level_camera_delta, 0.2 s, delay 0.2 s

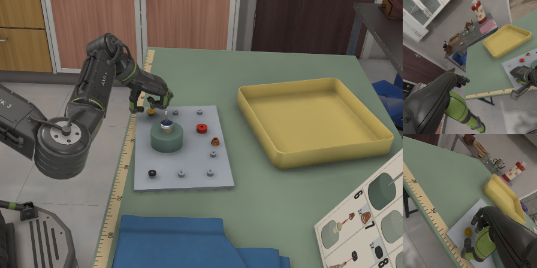R -105 655 991, 1 100 0, 93 -1 38, 21, tips 17 22 106, 17 72 107, 6 43 74, -10 40 66, -21 40 60. L -242 354 1132, 0 100 0, -93 0 -36, 96, tips 15 12 123, 21 -106 124, 4 -106 125, -13 -107 122, -28 -104 102. Base. Camera 674, 2 59 81, 100 -4 0

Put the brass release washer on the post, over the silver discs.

R500505500500500500501t500499500i500500500m500501501r500500499l500500500 L500500500 B500500500
